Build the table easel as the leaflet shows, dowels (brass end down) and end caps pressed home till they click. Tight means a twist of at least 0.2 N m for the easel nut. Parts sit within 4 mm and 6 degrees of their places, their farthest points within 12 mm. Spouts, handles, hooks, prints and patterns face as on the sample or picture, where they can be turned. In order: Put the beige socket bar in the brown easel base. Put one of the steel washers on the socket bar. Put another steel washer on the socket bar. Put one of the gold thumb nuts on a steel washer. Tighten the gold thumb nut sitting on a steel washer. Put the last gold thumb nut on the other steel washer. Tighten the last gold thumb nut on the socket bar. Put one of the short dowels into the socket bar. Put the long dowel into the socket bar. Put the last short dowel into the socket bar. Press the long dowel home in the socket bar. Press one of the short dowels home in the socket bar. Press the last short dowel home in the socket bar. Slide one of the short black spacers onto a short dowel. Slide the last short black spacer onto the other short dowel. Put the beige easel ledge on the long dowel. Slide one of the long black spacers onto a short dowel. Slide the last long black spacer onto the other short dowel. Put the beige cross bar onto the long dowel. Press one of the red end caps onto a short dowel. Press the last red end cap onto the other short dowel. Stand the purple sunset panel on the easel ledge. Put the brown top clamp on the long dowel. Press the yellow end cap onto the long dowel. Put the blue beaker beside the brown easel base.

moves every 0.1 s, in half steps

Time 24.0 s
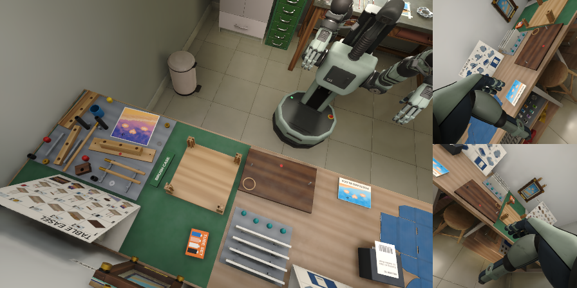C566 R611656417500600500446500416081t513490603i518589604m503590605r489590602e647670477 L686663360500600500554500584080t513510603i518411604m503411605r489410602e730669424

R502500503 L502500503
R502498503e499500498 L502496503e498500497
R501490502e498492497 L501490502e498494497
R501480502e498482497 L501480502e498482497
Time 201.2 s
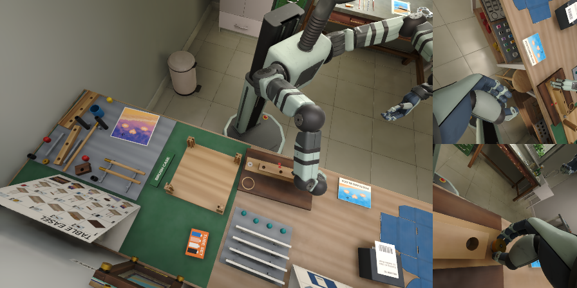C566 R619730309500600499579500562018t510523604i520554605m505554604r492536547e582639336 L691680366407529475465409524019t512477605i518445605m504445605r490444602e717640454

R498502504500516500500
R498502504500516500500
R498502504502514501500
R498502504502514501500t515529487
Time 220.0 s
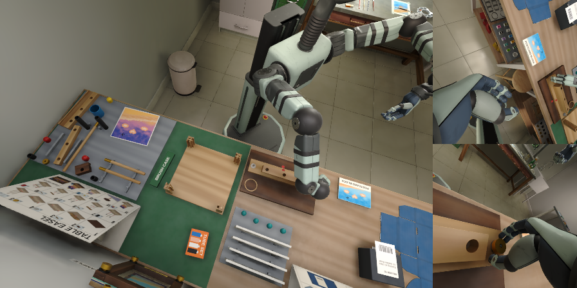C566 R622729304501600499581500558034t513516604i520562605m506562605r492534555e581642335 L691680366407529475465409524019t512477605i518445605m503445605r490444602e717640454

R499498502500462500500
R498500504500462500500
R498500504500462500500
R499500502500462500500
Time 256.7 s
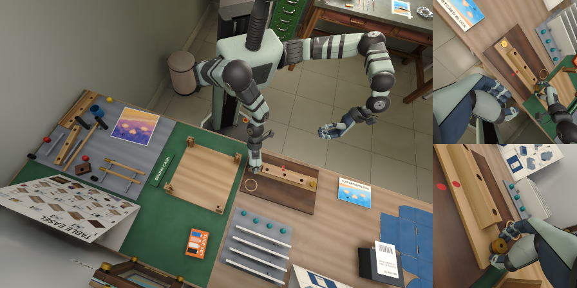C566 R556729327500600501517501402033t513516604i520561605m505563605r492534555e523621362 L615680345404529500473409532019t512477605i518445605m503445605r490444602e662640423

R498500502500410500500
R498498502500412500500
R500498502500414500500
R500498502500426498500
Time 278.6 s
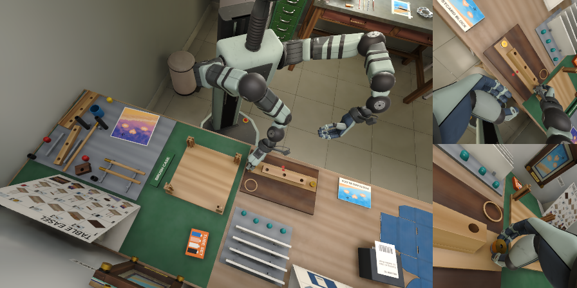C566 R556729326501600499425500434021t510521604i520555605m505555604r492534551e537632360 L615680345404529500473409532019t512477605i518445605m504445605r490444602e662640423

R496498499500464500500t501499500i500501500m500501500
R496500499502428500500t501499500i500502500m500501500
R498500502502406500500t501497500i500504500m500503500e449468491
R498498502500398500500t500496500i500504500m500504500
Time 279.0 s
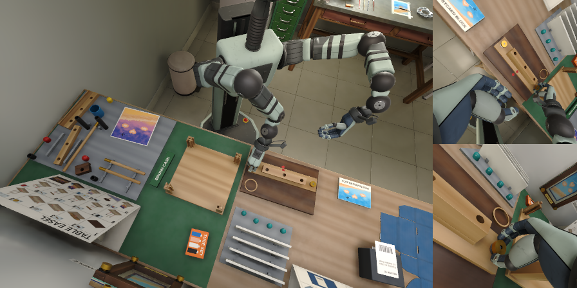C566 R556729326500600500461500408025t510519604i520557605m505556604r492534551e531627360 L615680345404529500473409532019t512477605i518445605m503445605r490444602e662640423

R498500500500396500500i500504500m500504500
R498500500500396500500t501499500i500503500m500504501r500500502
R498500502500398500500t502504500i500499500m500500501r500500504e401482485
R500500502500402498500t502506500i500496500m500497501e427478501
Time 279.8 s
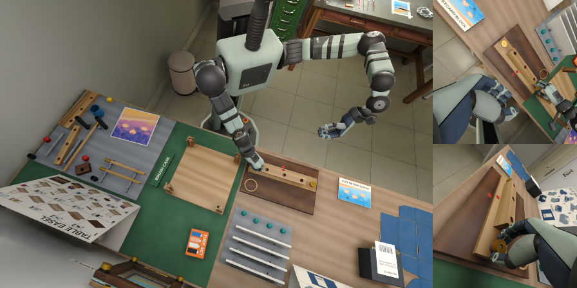C566 R556729326500600499580499440022t513520605i520556605m505555605r492534555e502621356 L615680345404529500473409532019t512477605i518445605m503445605r490444602e662640423

R498500500500522500500t500504499i499500500m500500499
R497500504500560500500t501508499i499499500m500500499r500500498e554488518
R499500504500582500500t501507499e562496515
R499498504500594500500t502506499i500497499m500498500r500500497e561514500
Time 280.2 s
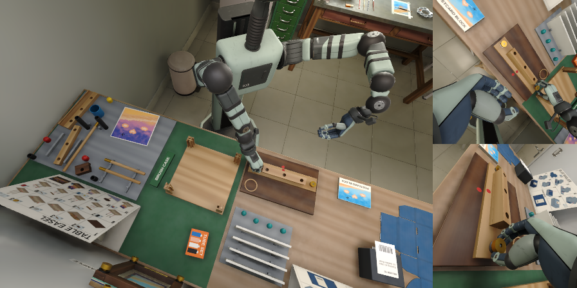C566 R556730326500600500555500416021t511522604i520556606m505554605r492534554e510619358 L615680345404529500473409532019t512477605i518445605m503445605r490444602e662640423

R500498502500600500500t502507499i500495499e575522501
R500498500500602500500t503508498i499494498m500496499r500500498
R500496500498604500500t503510498m500496498r500500498e591528516
R500496502498606500500t504512497m500496498r500500498
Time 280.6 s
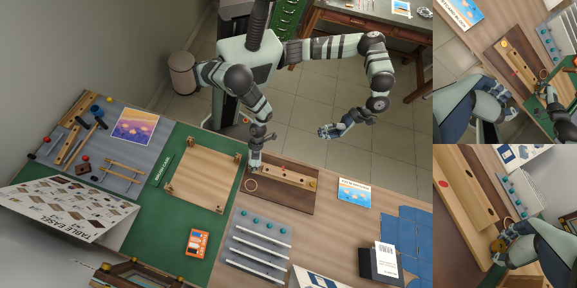C566 R555729326500600500486500401020t511522604i520554605m505553605r492534551e526624360 L615680345404529500473409532019t512477605i518445605m503445605r490444602e662640423

R500496500498608500500r500500498
R500496500498596500500t502506499i500497500m500498500r500500499
R500496502500576500500t500499500i501500500m500500501r500500501
Ri500501500m500501500
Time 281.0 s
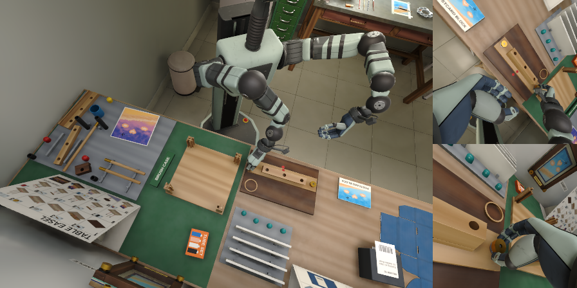C566 R556729326501600499427500431020t510522604i520555606m505554605r492534550e537631361 L615680345404529500473409532019t512477605i518445605m503445605r490444602e662640423

R498498500500492500500t501499500
R498498502500448500500t501499500i499501500m500501499
R498498502500416500500t501499500i500501500e460470497
R498500500500400500500t500495500i500505500m500505500
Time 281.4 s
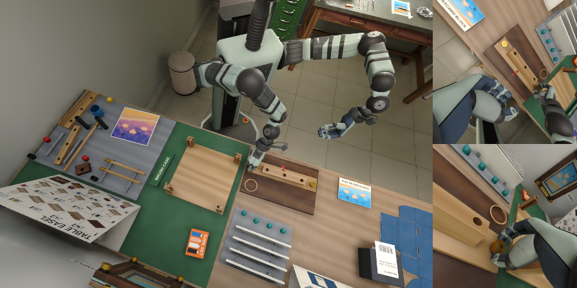C566 R556729326500600500443500418023t511520604i519556605m505555605r492534551e533627361 L615680345404529500473409532019t512477605i518445605m503445605r490444602e662640423

R498500500500396500500t501496500i500505500m500507500r500500502
R498500500500398500500t501497500i500505500m500507500r500500503
R500500502500398500500m500504500r500500504e401484475
R500500502500400500500t501505500i500496500m500496500e413482489
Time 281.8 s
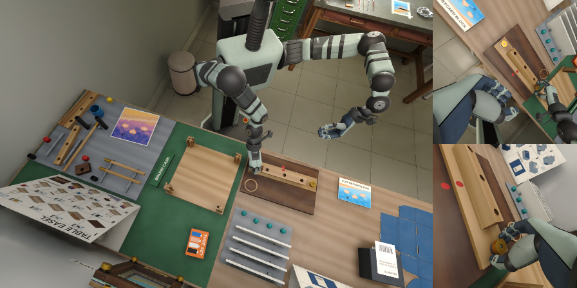C566 R556729326500600500514500401033t512516604i520561605m505562605r492534553e516622357 L615680345404529500473409532019t512477605i518445605m503445605r490444602e662640423

R498498500498406500500t501506500m500491500e428486495
R500496500498412498500i500495500m500490500
R500496500500426498500t500505500i500495500m500496500
R500500500500446500500t500499500i500495500m500501500
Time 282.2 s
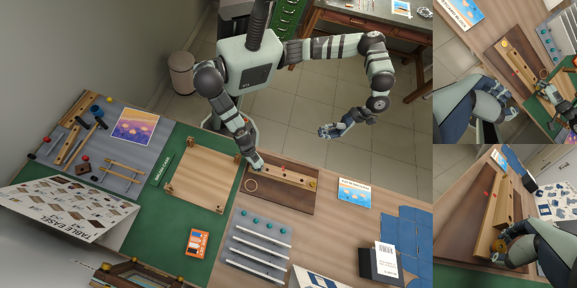C566 R556729326501600499576499435023t513520605i520556605m505555605r492534555e500622355 L615680345404529499473409532019t512477605i518445605m503445605r490444602e662640423

R500500500500490500500t500503499i500499499m500499499
R500500502500534500500t501508498i500498499m500497499r500500499
R497500504500570500500t501512497i500497498m500495498r500500497e544496506
R499498504500588500500t501507499i500498500m500497500e550512494
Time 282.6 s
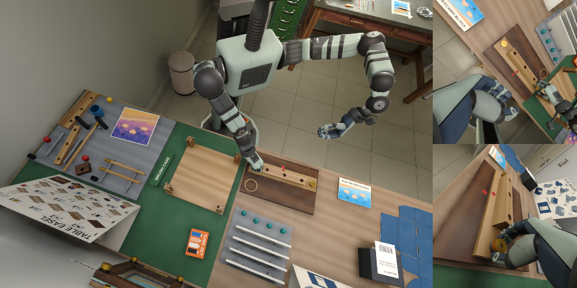C566 R556730326500600500564500423020t512522604i520555605m505554605r492534554e503622355 L615680345404529500472409532019t512477605i518445605m503445605r490444602e662640423

R498498502500594500500i499497499m500497499e566522491
R498496500500596500500t503508498i499496499m500495498r500500498e596518507
R500496500498600500500t503509498i499495499r500500498
R500496502498604502500t503511497r500500498
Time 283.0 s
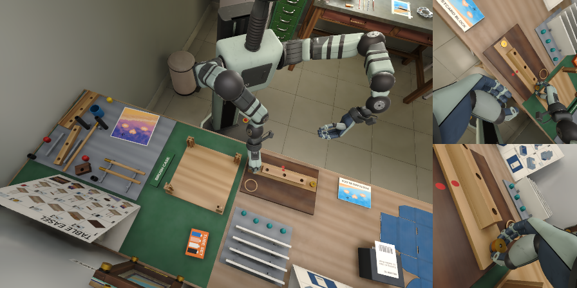C566 R556730326501600500500500400020t512522604i520555605m505553604r492534551e520625356 L615680345404529500472409532019t512477605i518445605m503445605r490444602e662640423

R500496502498606500500r500500498
R498496502498606500500i499495499m500495499r500500498
R498496502500592500500t501505499i500498499m500498499r500500499
R500496502500572500500t500499500i500500499m500500499r500500501e532536493
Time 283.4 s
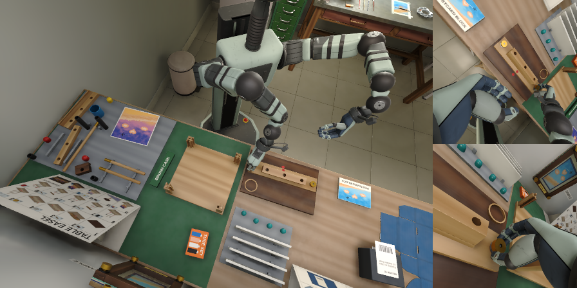C566 R556729326500600500434500425020t512522604i520555605m505554605r492534549e535631360 L615680345404529500473409532019t512477605i518445605m504445605r490444602e662640423

R498498500500544500500i500501500m500501500
R498498502t500499500
R498498502t501499500i500501500m500501500
Rt501498500i500502500m500502500
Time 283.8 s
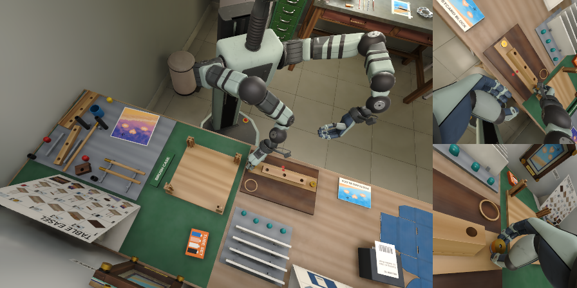C566 R556729326500600499421500439023t511520604i520556605m505555605r492534550e537634359 L615680345404529500473409532019t512477605i518445605m503445605r490444602e662640423

Rt501495500i500505500m500506500r500500501
Rt501496500r500500503
Rt501498500r500500504
Ri500502500m500502500
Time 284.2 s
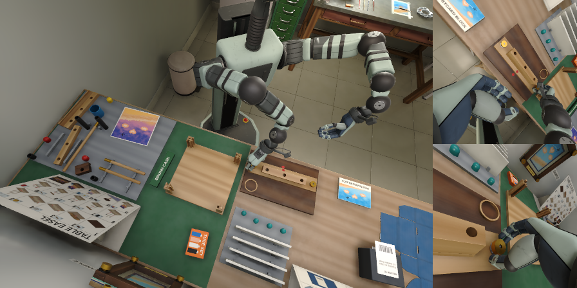C566 R556729326500600500421500439032t512516604i520561605m505561605r492534553e537634359 L615680345404529500473409532019t512477605i518445605m504445605r490444602e662640423

Rr500500502
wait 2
Rr500500501
hold
R498500502500490498500
R498500500500472498500
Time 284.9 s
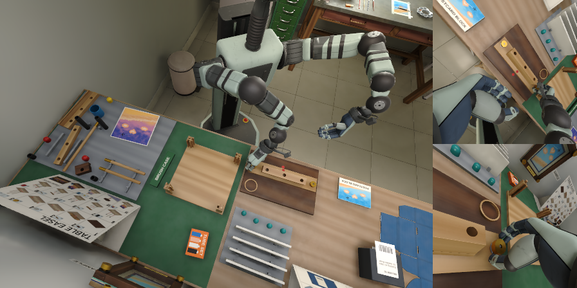C566 R556729326500600500421500438033t513516604i520562605m506562605r492534555e536634359 L615680345404529500473409532019t512477605i518445605m503445605r490444602e662640423

R498500498500438500500
R496500499500406500500
R496500501500390500500
R498498502500390498500
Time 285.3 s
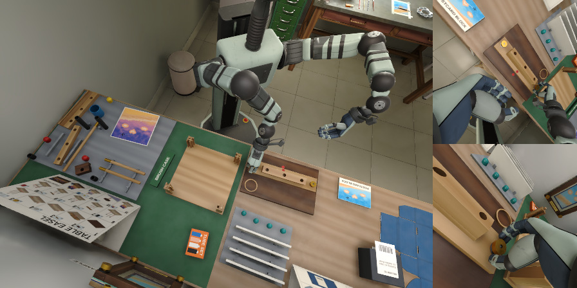C566 R556730326500600500472500404033t513516604i520562605m506562605r492534556e528627358 L615680345404529500473409532019t512477605i518445605m503445605r490444602e662640423

R500498500500394498500
R500500500498400498500e401484483
R500500500498402500500t500504500i500496500m500496500e417482498
R500498502498404500500t500507500i500493500m500493500e437484503
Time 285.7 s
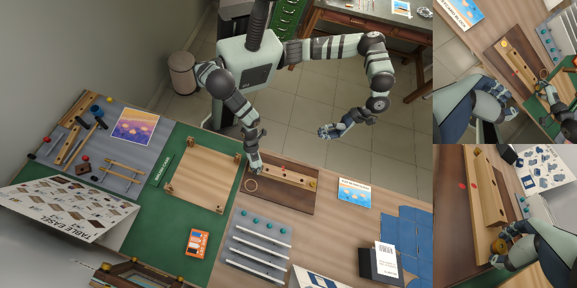C566 R556730326500600500544500410032t513517604i520562605m505561605r492534556e509622356 L615680345404529500473409532019t512477605i518445605m503445605r490444602e662640423

R500496500498412500500t500510500i500493500m500495500e452494498
R500496498500430498500t500504500m500495500
R500498498500462498500t500499500m500498500
R500500500500506500500t500504499r500500499
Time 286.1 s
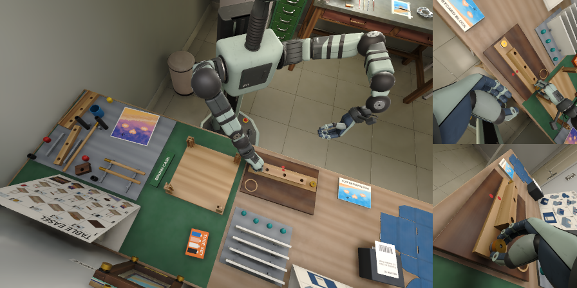C566 R556729326501600500581499441022t513520605i520555605m505555605r492534556e499622355 L614680345404529500472409532019t512477605i518445605m503445605r490444602e662640423

R500500502500546500500t500510497i499497499m500497498r500500497
R499498504500576500500t501513497i499496499m500496498e568488518
R500498502500590500500e568506508
R500498502500598500500i499494499m499495499r500500498e571522498
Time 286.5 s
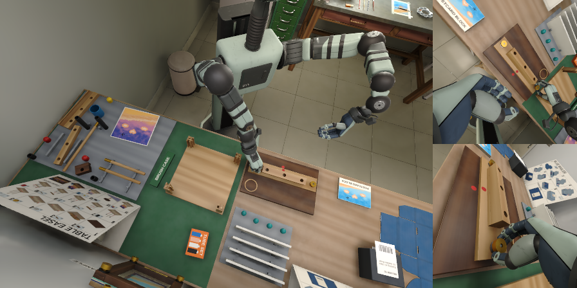C566 R556730326501600500546500411019t511523604i520555605m506554604r492534553e510621357 L615680345404529500473409532019t512477605i518445605m504445605r490444602e662640423

R498496500500602500500r500500498
R500496500500604500500t504511497r500500498e600524520
R500496500498606502500t504512497r500500498e585534511
R498496502498608502500
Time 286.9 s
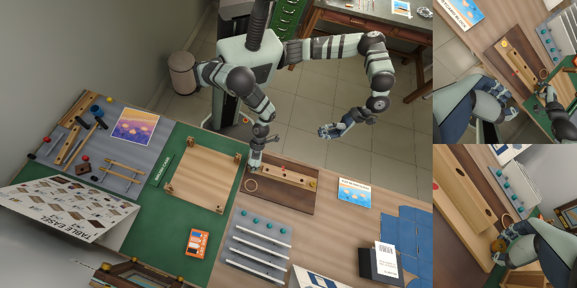C566 R556730326501600500474500404019t511522604i519554605m505553605r492534551e528626359 L615680345404529500473409532019t512477605i518445605m503445605r490444602e662640423

R498498502498602500500t503509498i500496499m500498499
R500496502500584500500t501503500i500499500m500499500
R500496502500556500500t500499500i500501500m500501500r500500501
R498498500500510500500
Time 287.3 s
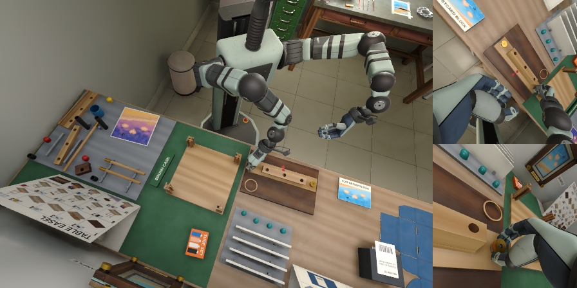C566 R556730326501600500424500435021t510521605i520555606m505554605r492534550e537632360 L615680345404529500473409532019t512477605i518445605m503445605r490444602e662640423

R498498500500464500500t501499500i500501500m500501500
R498498500500428500500t501499500i500501500
R498498502500406500500t501497500i500504500m500504500e448468493
R496500501500398500500t501495500i500506500m500508500r500500502
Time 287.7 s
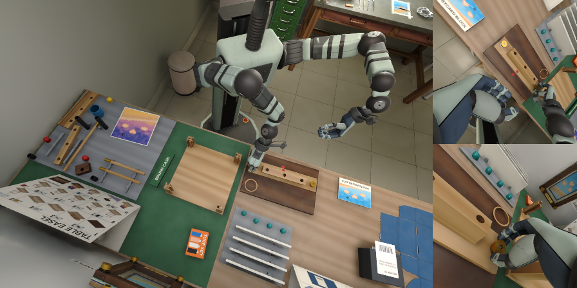C566 R556729326500600500451500413024t511520605i520556606m505555605r492534551e531627360 L615680345404529500473409532019t512477605i518445605m504445605r490444602e662640423

R498500500500394498500t501496500r500500503
R500500500500396498500t501498500m501504500r500500504
R500500500498400500500t501504500i500496500m501497500e407480486
R498500502498404500500t500507500i500494500m501493500e431478502
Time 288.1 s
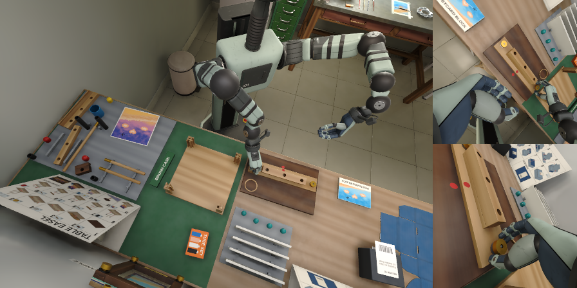C566 R556730326500600500533500406033t512516605i520561606m505562605r492534554e512623356 L615680345404529500473409532019t512477605i518445605m504445605r490444602e662640423

R500496502498406500500i500494500m500495500e424494493
R502496500500420498500t500505500i500494500m500495500
R500498498500436498500t500501500i500498500m500499500
R498498498500472500500t501506498i500497499m500498499
